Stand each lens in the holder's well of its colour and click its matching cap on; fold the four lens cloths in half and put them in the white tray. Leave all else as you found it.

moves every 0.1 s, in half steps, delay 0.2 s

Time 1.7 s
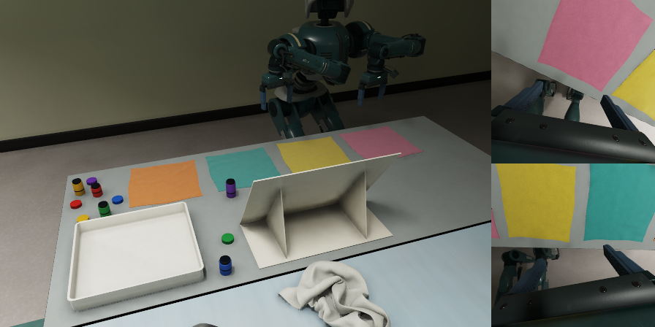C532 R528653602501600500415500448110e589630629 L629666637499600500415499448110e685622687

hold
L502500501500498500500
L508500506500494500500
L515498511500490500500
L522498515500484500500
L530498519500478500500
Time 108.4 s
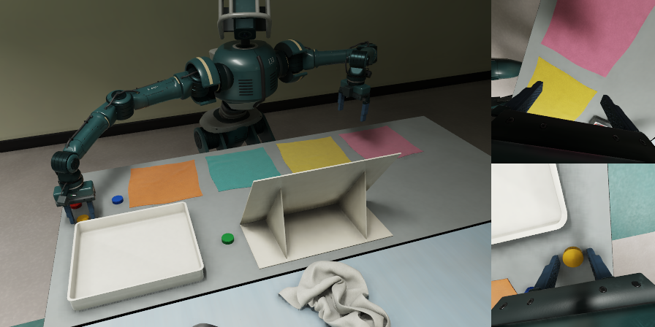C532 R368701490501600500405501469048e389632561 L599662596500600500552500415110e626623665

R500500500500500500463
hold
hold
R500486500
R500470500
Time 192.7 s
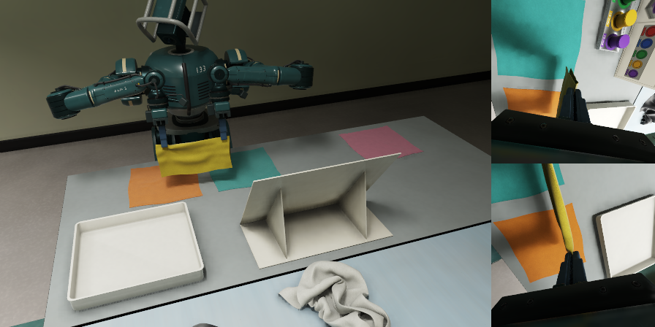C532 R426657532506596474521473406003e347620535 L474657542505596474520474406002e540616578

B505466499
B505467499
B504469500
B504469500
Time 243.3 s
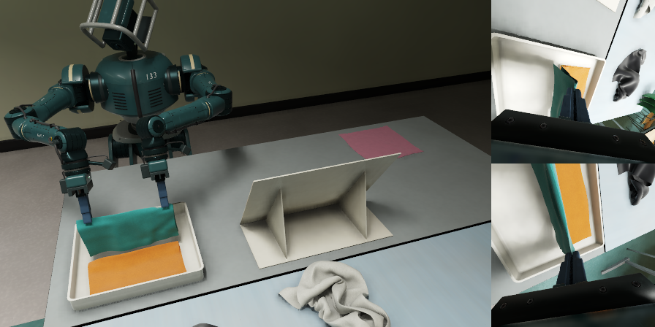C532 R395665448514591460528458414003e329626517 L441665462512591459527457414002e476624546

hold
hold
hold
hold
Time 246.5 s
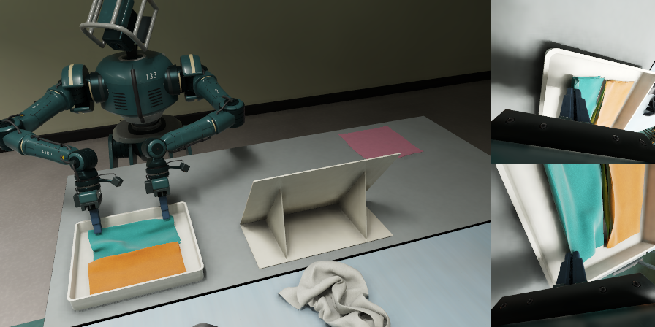C532 R389693469513592464528462412003e312638521 L435693483511592463528462412002e486637552

hold
hold
hold
L500500500
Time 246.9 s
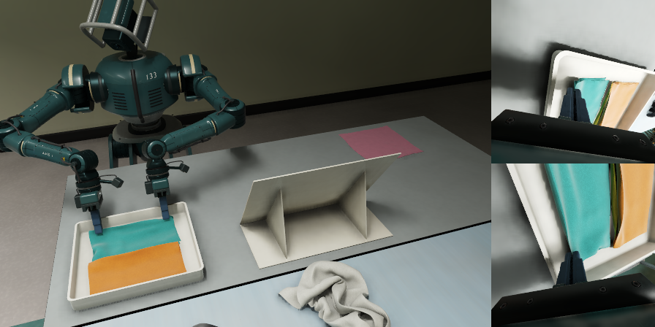C532 R388694471512593464528462412003e312638521 L434694484511592463528462412002e486638552

hold
hold
R500498500
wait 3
R500498500 L500498502
R500496500498500499500 L500496502498500499500
R499494502496500499500 L500494502
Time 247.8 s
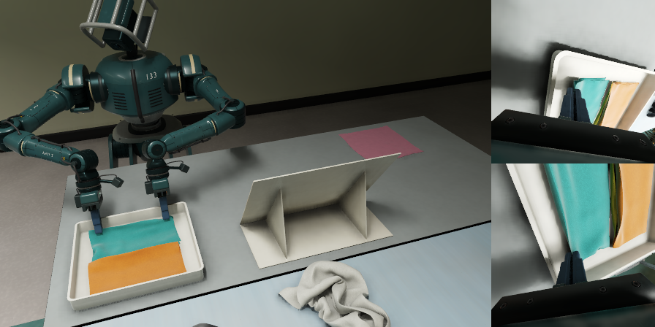C532 R388694471512593464528462412003e312638521 L434694484511592463528462412002e486638552

R499494502496500499500 L499494504496500499500
R499494504496500499500 L499492504496500499500
R499494502496500499500 L500494502
R499494502 L500494502498500499500
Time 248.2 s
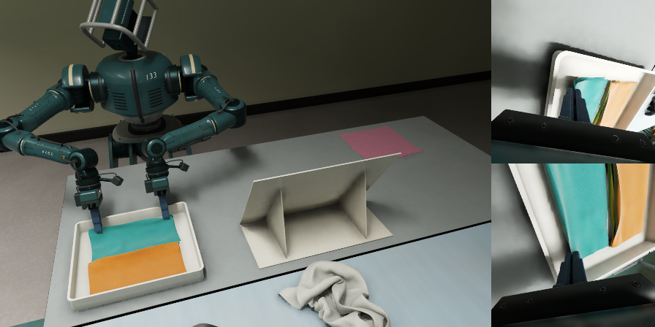C532 R388693471513592462528460413003e311638522 L434693485511591461528460413002e487637552

R499494502498500499500 L500494502496500499500
L500496502
L500500500500500498500
L500500500
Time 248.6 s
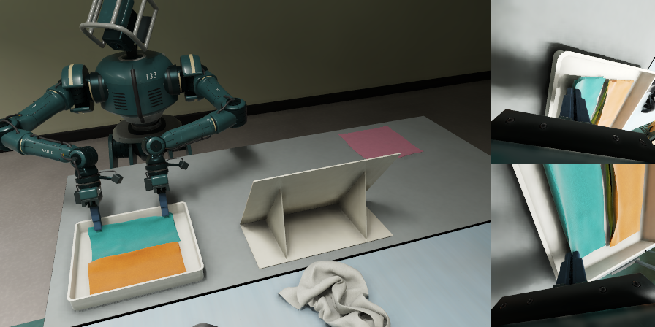C532 R388692472514590460527457414003e310637522 L434692486512590459527457414002e488637552

L500500500
hold
R500500500500500500514 L500500500500500500514
R500500500500500500511 L500500500500500500511
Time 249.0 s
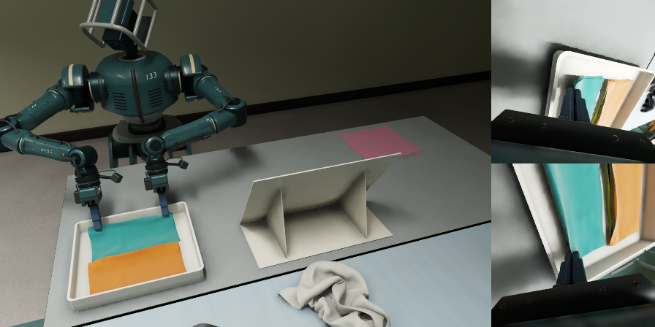C532 R388692472514590460527457414003e310637522 L434692486513590459527457414002e487637552

hold
hold
hold
hold
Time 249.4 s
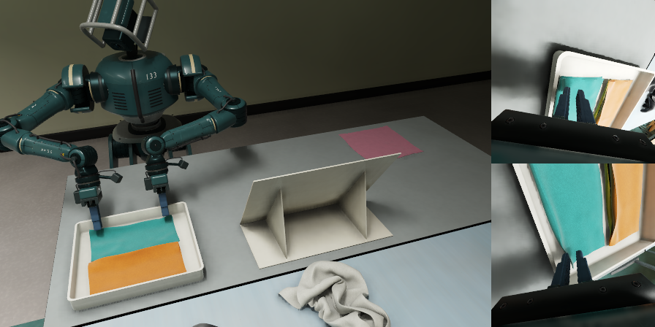C532 R388692472514590460527457414014e310638522 L434692486513590459527457414013e488637552

hold
R499492502 L499492502
R500484506 L500484506
R498478507 L498478509
R498480507 L498480509
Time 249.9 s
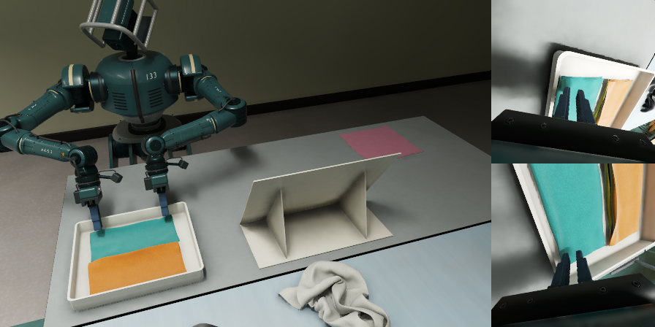C532 R388691472514590460527457414014e309637522 L434691486512590459527457414013e488636552

R498478507500500502500 L498478507
R499474511502500501500 L498474509502500501500
R498462515507500502500 L496464516507500502500
R496456524511500503505 L495456522511500503505
